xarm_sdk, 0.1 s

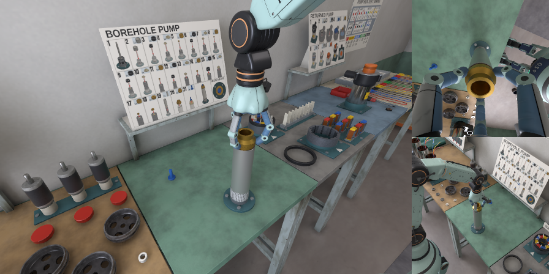R 383 -18 1042, 0 -1 -100, -97 26 0, 51, tips 0 -33 147, 29 18 146, -29 17 146. Base. Camera 75 308 1336, 70 -46 -55, -57 -82 -3
arm.set_servo_cartesian([383.5, -17.9, 1041.7, 179.9, -0.4, -105.1])
arm.set_gripper_position(305)
arm.move_thumb(0.0, -33.3, 146.5)
arm.move_index(29.3, 17.6, 146.4)
arm.move_middle(-28.6, 16.7, 146.1)
base.move(0.0, 0.0, 0.0)

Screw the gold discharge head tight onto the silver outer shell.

arm.set_servo_cartesian([383.4, -17.7, 1039.5, 180.0, -0.4, -105.1])
arm.set_gripper_position(216)
arm.move_thumb(0.0, -15.6, 140.6)
arm.move_index(7.3, 4.6, 136.5)
arm.move_middle(-6.6, 6.6, 137.1)
base.move(-0.1, 0.0, 0.0)
